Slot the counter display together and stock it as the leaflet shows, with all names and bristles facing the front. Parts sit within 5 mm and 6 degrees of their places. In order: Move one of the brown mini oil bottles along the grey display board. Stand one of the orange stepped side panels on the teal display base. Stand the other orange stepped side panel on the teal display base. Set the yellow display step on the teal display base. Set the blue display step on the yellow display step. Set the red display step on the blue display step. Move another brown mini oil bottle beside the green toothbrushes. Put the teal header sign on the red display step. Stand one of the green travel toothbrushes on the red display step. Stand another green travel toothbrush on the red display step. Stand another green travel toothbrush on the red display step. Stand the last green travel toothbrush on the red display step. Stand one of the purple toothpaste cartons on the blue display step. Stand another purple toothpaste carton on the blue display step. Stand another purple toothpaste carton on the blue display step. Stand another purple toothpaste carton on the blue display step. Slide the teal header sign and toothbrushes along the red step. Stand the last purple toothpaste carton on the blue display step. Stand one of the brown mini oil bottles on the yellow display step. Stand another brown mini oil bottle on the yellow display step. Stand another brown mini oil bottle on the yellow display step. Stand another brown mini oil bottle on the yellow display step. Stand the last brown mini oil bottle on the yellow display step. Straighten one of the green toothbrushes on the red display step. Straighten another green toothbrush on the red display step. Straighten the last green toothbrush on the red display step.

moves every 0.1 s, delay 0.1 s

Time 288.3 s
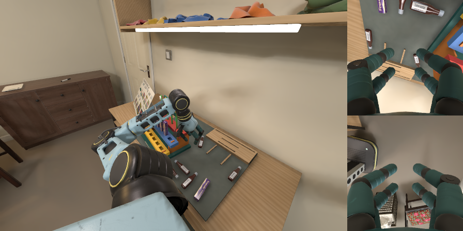C534 R615584129502600499557498418024t519480631i519520631m481520631r481480631e540531113 L522609356530595507423520561034t518525631i519475631m481475631r481525631e441589330 E570534

L513546456497504510500
L514546455498504510500
L515545456498503510500
L515545456498503510500
L515543458497503510500
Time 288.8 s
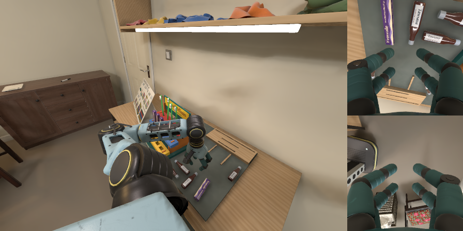C534 R615584129502600499557498418024t519480631i519520631m481520631r481480631e540531113 L528629337514599503424509564034t518525631i519475631m481475631r481525631e444585335 E570534

L515541462497503509500
L511534471498502508500e555448538
L506527481499501506500e564422534
L502516490499500504500e552434520
Le531461508
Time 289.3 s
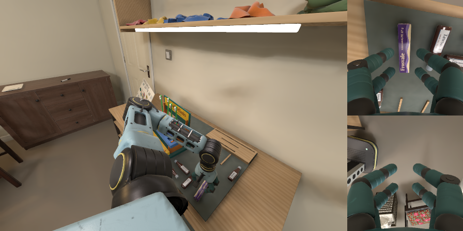C534 R615584129502600499557498418024t519480631i519520631m481520631r481480631e539531113 L533645323501600502425500567034t518525631i519475631m481475631r481525631e465565351 E570534

hold
hold
hold
hold
hold
